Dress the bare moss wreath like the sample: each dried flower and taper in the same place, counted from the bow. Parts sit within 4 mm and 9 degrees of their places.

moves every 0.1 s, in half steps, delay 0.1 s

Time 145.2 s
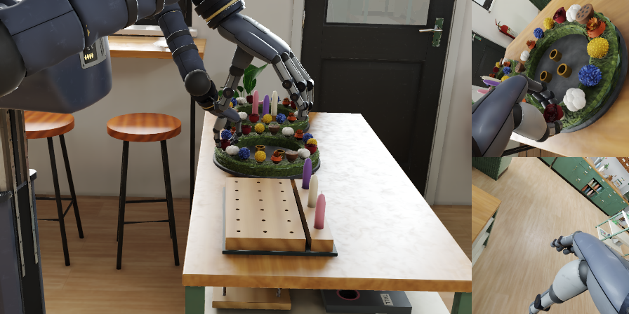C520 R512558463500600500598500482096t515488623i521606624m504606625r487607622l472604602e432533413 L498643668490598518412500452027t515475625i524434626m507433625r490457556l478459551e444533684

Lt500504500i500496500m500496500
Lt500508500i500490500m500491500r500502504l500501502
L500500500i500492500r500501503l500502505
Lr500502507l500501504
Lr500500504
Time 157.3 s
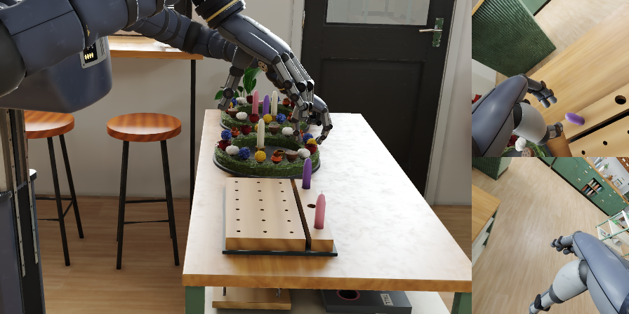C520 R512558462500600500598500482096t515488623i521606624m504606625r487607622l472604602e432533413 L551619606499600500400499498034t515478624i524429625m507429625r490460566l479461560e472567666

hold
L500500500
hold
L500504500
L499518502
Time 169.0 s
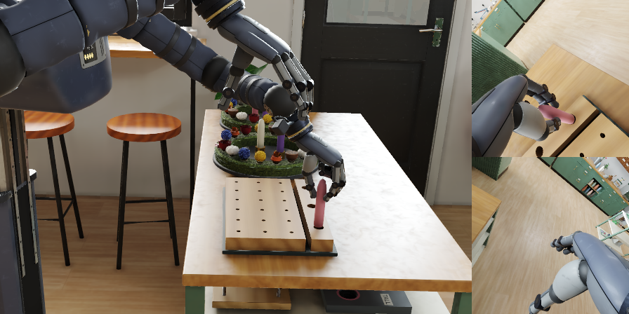C520 R512558462500600500598500482096t515488623i521606624m504606625r487607622l472604602e432533413 L551629550500600500403500525014t515469624i524440625m506439625r490460561l479461555e491582629

L481428586500488500500r500499497l500499498
L475438613500482500500
L472458630499478502500
L471474634499476502500r500499498l500499499
L470486636502472501500e435454597
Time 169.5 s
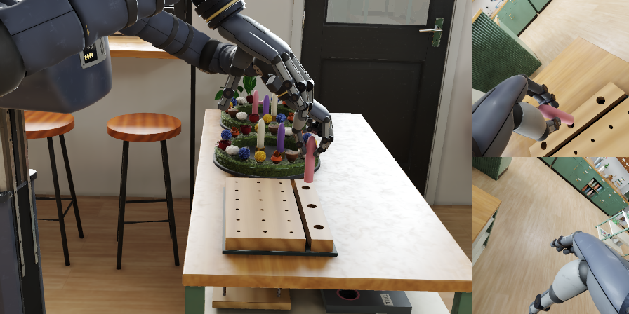C520 R512558462500600500598500482096t515488623i521606624m504606625r487607622l472604602e432533413 L546612574500600500401501511014t515469624i524440625m506439625r490459558l479460552e485574650

L470492636502470501500
L470496636502470501500r499499499l500499499
L470498636499468502500
L470498636500468500500
L470496636500470500500
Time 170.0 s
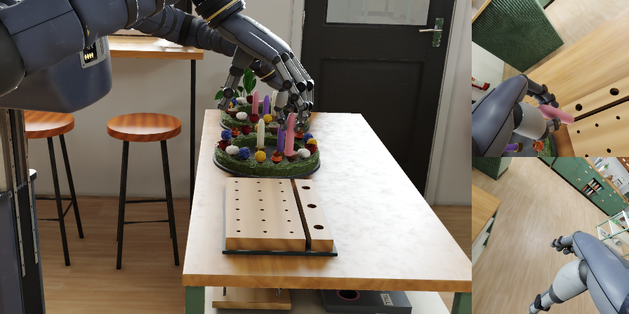C520 R512558462500600500598500482096t515488623i521606624m504606625r487607622l472604602e432533413 L538610611500600500401500484014t515469624i524440625m506439625r490457556l478458551e465560673

L470492636502470501500
L470488636502470501500
L471492634500474500500
L472498632500476500500
L473514619502480501500e456438504
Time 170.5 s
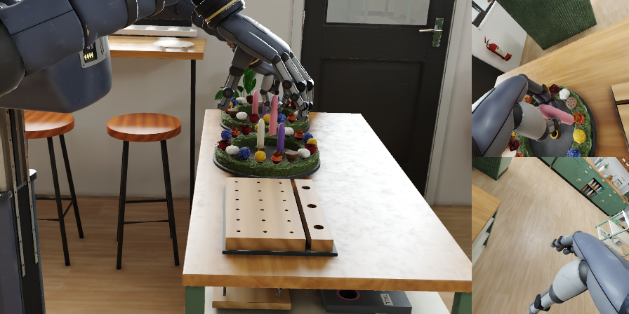C520 R512558462500600500598500482096t515488623i521606624m504606625r487607622l472604602e432533413 L530608648500600500409500458014t515469624i524440625m506439625r490457556l478458551e445533684

L478530599502484501500e474466501
L487540565500490500500
L493540535
L497526512
hold
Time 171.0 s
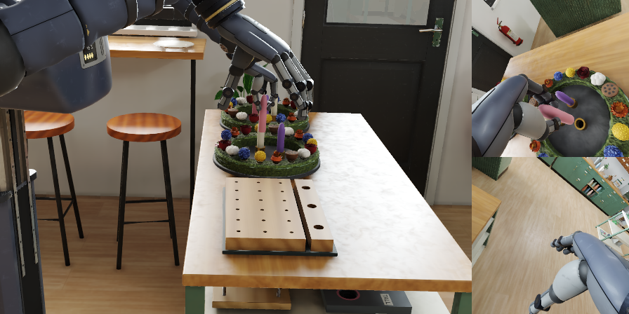C520 R512558463500600500598500482096t515488623i521606624m504606625r487607622l472604602e432533413 L525616670500600500415500447014t515469624i524440625m506439625r490457556l478458551e440525684

hold
hold
hold
L500522500
L500544500
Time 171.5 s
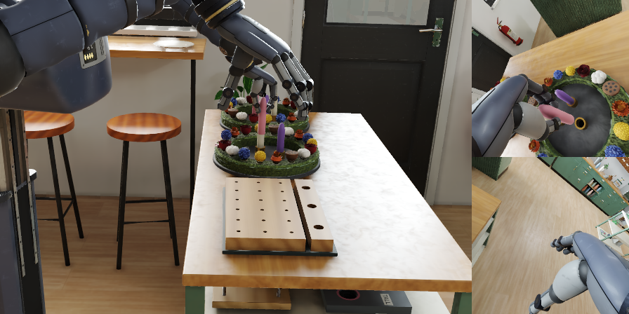C520 R512558462500600500598500482096t515488623i521606624m504606625r487607622l472604602e432533413 L524617671500600500415500447014t515469624i524440625m506439625r490457556l478458551e440525684

L500556500
L500556500
L500546500
L500534500
L498524499
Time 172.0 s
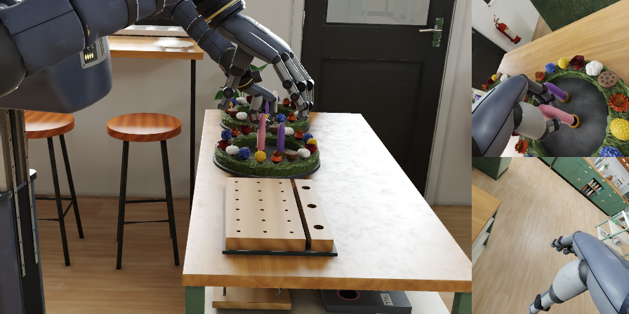C520 R512558463500600500598500482096t515488623i521606624m504606625r487607622l472604602e432533413 L524630671500600500415500447014t515469624i524440625m506439625r490457556l478458551e444533684

L500518500
L500510500
L500502500
hold
hold
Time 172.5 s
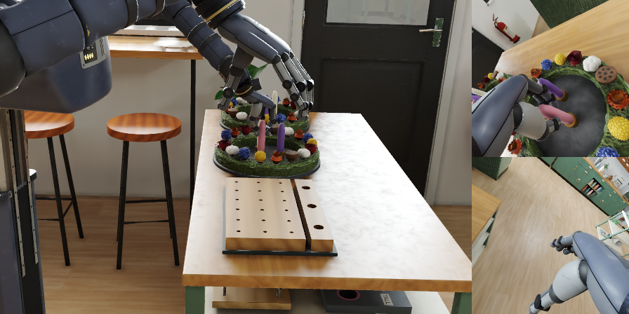C520 R512558463500600500598500482096t515488623i521606624m504606625r487607622l472604602e432533413 L524634671500600500415500447014t515469624i524440625m506439625r490457556l478458551e445536684

hold
L500508500
L500518500t501490498i499505499m499506498
L498522499t500497499i500502499m500502499
L498518499t500501500i500499500m500499500
Lt500502500i500498500m501498500
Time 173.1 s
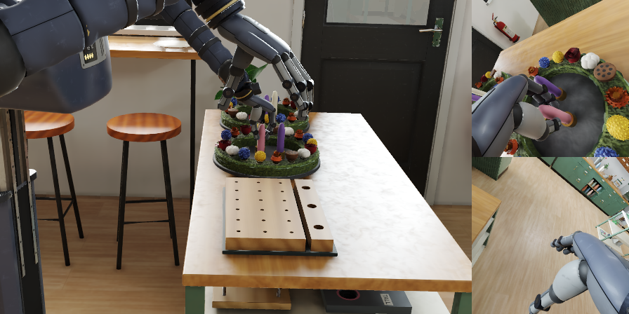C520 R512558463500600500598500482096t515488623i521606624m504606625r487607622l472604602e432533413 L524638671500600500415500447016t515470624i524440625m506439625r490457556l478458551e446538684

L500502500t500503500i500496500m500496500
Lt500504500i500496500m500496500
Lt500506500i500492500m500493500r500500503l501502504
Lt500504500i500493500m500494500r500501503l500501503
Lr500502507l501502506
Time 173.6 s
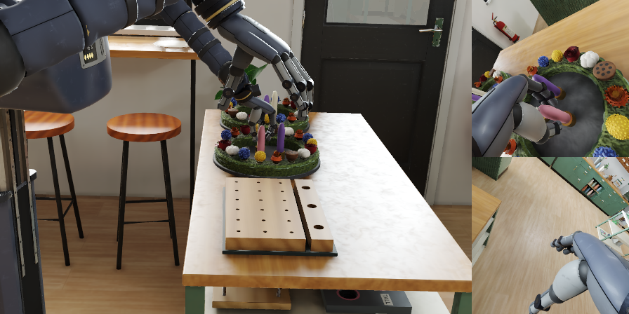C520 R512558462500600500598500482096t515488623i521606624m504606625r487607622l472604602e432533413 L524638671500600500415500447029t515476624i524432625m506432625r490458557l478459553e446539683

L500496500t500501500r500501503l500501503
L500482500r500500502l500500503
L499462502r500500502l500500502
L499438502
L498418499t500505500i500496500m500496500r500500502
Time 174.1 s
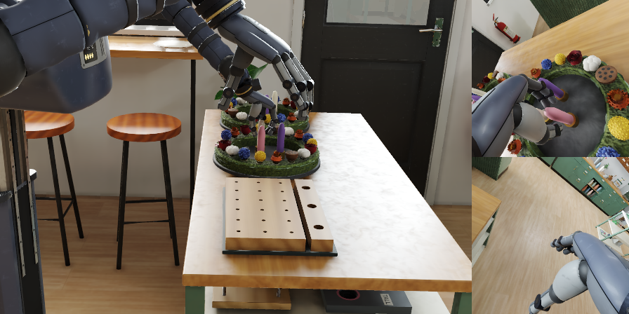C520 R512558463500600500598500482096t515488623i521606624m504606625r487607622l472604602e432533413 L524633671500600500415500447033t515477624i524429625m506429625r490459563l478460558e445536684

L494410494t500513500i500487500m500487500r500500502l501500501
L486416489t500520500i500480500m500480500
L472432481t500525500i500476500m500476500l501500501
L459450471t501522499i499480500m500477500r500501501
L444468462t501515498
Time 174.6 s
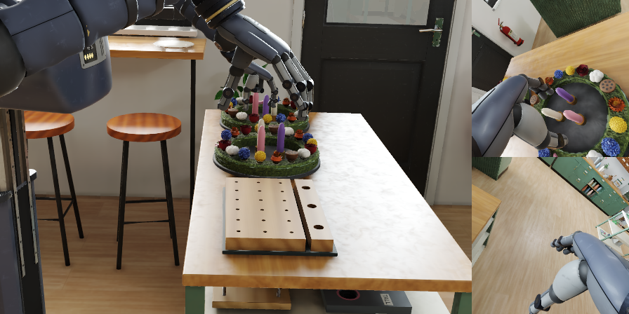C520 R512558462500600500598500482096t515488623i521606624m504606625r487607622l472604602e432533413 L520612668500600500415501447083t515502625i524404626m506404626r490459565l479461559e438521684

L434480454i500494499
L443488459
L457494470
L478498487
L493500496
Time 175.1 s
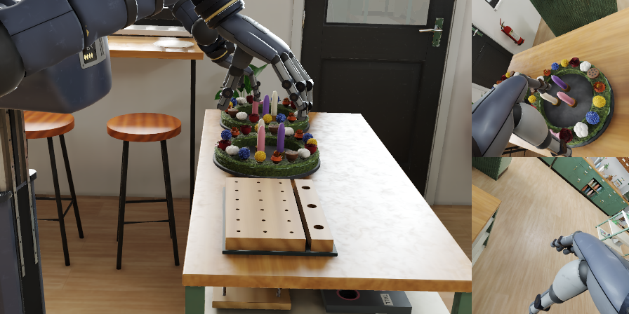C520 R512558462500600500598500482096t515488623i521606624m504606625r487607622l472604602e432533413 L506607658500600500415501447096t515512623i524394624m506393626r490460566l479461559e431512682

hold
hold
hold
hold
hold
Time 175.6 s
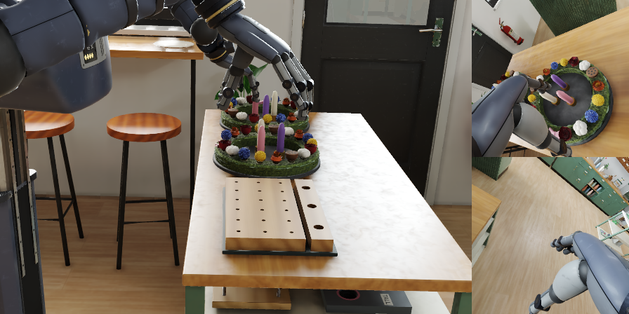C520 R512558462500600500598500482096t515488623i521606624m504606625r487607622l472604602e432533413 L506607658500600500415500447096t515512623i524394624m506393626r490460566l479461559e431511682

hold
hold
hold
hold
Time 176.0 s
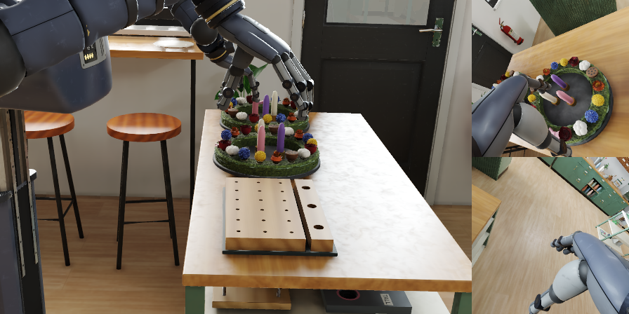C520 R512558463500600500598500482096t515488623i521606624m504606625r487607622l472604602e432533413 L506607658500600500415500447096t515512623i524394624m506393626r490460566l479461559e431511682

hold
hold
hold
hold
hold
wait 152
done
